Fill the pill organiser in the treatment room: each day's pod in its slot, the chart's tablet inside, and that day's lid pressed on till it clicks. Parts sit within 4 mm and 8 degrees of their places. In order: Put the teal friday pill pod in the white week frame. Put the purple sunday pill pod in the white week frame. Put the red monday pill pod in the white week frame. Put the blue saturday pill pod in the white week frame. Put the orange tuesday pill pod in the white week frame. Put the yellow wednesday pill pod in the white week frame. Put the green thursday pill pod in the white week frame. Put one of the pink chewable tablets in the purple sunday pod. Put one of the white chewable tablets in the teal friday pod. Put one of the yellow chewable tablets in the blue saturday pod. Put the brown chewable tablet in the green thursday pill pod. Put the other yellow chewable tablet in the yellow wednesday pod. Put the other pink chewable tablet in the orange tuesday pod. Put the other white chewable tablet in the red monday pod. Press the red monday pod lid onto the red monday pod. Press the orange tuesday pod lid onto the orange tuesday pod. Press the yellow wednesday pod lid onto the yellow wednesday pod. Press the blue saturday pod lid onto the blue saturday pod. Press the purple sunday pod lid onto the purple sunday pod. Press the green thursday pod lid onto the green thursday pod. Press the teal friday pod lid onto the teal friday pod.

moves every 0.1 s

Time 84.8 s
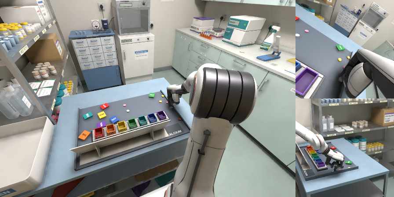C539 R541654416492600497466500594000t530562614i525567676m509562605r486557594l468555585e536543301

R504499489
R504499489
R504499489
R503500490
hold
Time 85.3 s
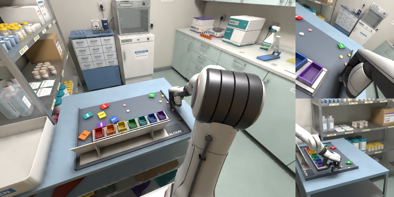C539 R543654410492600497466500594000t530562614i525567676m509562605r486557594l468555585e535541297

hold
R500500499
hold
R500498499
R500492500
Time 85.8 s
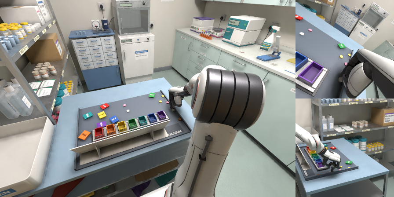C539 R543653410492600497466501594000t530562614i525567676m509562605r486557594l468555585e535541296

R500486500
R500483499
R500484499
R500490499
hold
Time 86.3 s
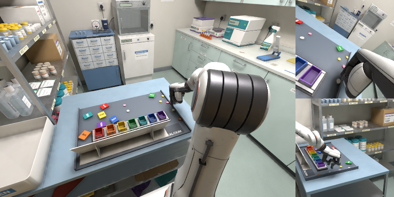C539 R543647410492600497466500594000t530562614i525567676m509562605r486557594l468555585e534540294

hold
Ri500502501
Rt500501508i498513504
Rt497489541i496538506
Rt493455561i496563503l501500500
Rt492429550i498562497l501501500
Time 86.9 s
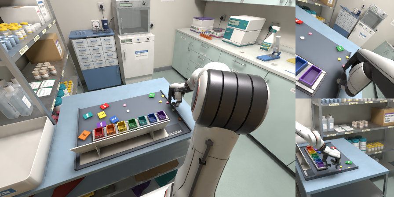C539 R543647410492600497466501594030t525539667i521617683m509562605r486557594l469555585e534540294

Rt495438522i500539495l502501500
Rt498463501i501515497
Rt500485497i501513496
hold
Rt500497499i500506498
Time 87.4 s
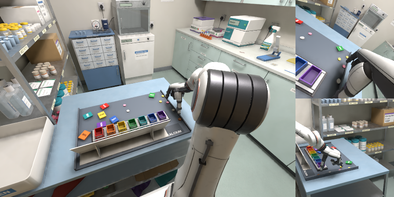C539 R543647410492600497466501594098t522485675i522648676m509562605r486557594l470556585e534540294

Rt500506501i500494501
R499499500t500512501i500486502
R499499501t500517501i500482501
R499499502t499513500i499486500
R499499503t499513500i499488500
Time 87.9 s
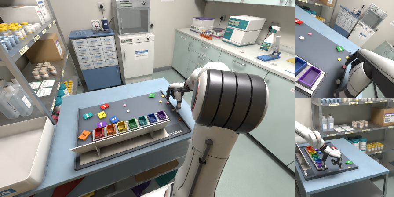C539 R542647411492600496466501594071t521503676i521628678m509562605r486557594l470556585e534540294

R498499503t500514500i500487500
R498499503501500499500t500514500i500487500
R498499503t500511499i500488494
R498498504t500509495i500488486
R498499504500500499500t500510488i502487480
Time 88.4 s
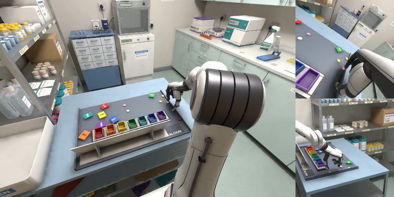C539 R541646414493600497466500594041t521522674i521606668m509562605r486557594l470556585e534541295

R498499504t501509484i502489485
R498499505501501499500t500504491i502490493
R498499506t501504490i501491498
R497499505501500499500t502509493i501494499
R497499506501500498500t502511494i501495500
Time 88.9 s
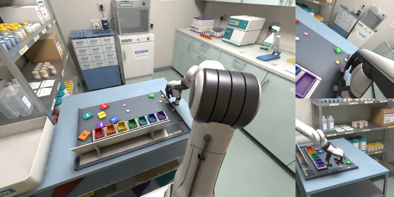C539 R540646417495600498466500594022t523534656i524592656m509562605r486557594l470556585e534541297

R497499506t501510498
R497499505
R497499505501500499500
R497499505t501501500
R497500504500500499500
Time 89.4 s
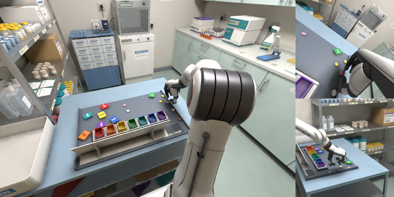C539 R539646420497600499467500594013t524542655i525590657m509562605r486557594l470556585e534542299

R498500504500500499500t501501500
R498500504501500499500t500499499i500498499l500500499
R499500504t500501500i500499500
R499501503501500499500
R498501502
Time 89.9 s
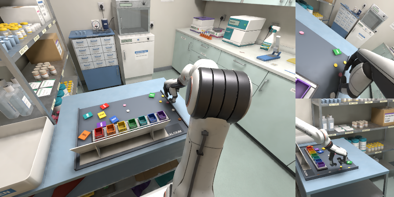C539 R538647423499600499467500594011t525543655i525590657m509562605r486557594l470556584e533543301

R498501502
R499501502
R499502501
R499502500
R500501499
